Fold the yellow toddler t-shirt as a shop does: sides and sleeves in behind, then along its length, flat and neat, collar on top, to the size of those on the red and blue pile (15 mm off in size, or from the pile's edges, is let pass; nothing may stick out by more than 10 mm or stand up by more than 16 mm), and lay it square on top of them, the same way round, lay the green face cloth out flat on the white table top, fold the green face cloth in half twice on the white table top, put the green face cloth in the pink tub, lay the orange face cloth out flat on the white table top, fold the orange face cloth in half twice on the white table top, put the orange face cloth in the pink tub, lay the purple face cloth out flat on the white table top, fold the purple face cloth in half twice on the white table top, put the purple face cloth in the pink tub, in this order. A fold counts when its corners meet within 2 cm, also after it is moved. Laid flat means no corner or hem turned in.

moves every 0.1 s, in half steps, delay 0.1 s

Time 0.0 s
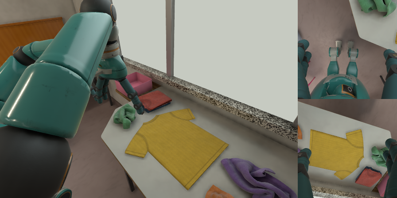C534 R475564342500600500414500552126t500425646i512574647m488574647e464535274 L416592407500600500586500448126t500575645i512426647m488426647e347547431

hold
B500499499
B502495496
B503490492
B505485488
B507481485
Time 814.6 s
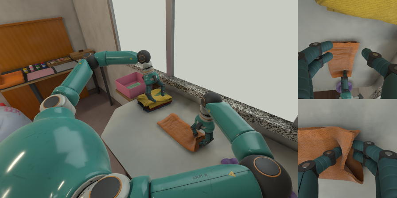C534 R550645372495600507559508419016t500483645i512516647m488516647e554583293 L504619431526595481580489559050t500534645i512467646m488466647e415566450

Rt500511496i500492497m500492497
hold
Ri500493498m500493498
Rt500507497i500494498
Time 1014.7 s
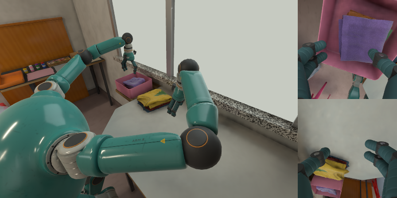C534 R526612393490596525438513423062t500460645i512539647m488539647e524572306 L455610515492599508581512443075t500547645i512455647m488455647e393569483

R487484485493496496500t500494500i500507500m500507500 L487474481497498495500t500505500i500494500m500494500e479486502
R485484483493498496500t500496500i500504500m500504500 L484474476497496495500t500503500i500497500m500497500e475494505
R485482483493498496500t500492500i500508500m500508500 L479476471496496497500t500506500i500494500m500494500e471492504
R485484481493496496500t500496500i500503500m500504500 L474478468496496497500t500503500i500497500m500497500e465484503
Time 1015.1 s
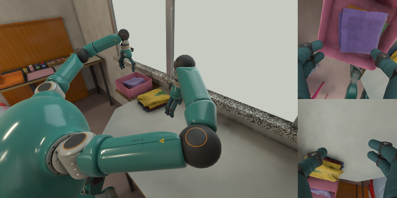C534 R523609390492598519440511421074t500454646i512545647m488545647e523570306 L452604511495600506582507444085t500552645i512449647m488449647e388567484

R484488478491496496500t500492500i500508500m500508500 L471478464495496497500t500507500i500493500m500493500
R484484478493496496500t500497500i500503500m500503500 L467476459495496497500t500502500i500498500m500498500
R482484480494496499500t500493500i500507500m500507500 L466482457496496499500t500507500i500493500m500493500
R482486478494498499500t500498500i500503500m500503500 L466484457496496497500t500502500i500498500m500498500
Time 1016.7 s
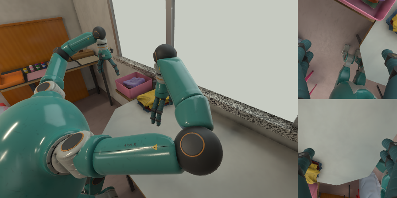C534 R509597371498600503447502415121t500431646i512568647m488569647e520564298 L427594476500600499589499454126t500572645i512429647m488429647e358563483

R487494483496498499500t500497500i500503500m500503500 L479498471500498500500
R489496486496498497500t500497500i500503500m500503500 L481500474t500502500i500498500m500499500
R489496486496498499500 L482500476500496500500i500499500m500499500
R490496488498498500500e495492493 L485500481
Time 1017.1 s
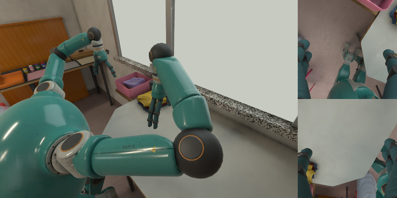C534 R506596367499600501449500414126t500426646i512573647m488573647e519564297 L423594470501600500590499456126t500574645i512426647m488427647e354562482

Rt500499500e495492493 L492500488
hold
R500502500
hold
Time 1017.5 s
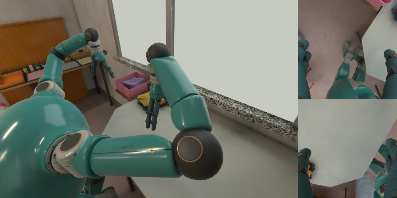C534 R505596365500600500449500414126t500425646i512574647m488574647e518562296 L421594467501600500590499457126t500575645i512426647m488426647e353562482

hold
hold
hold
hold
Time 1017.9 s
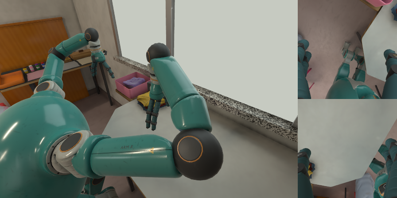C534 R505596365500600500449500414126t500425646i512574647m488574647e518562295 L421594467501600500590499457126t500575645i512426647m488426647e353562482

hold
hold
hold
hold
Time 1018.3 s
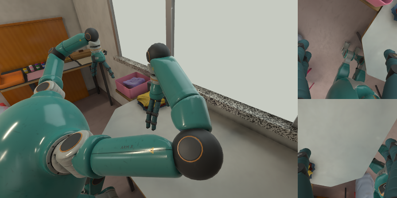C534 R505596365500600500449500414126t500425646i512574647m488574647e518562295 L421594467501600500590499457126t500575645i512426647m488426647e353562482

done
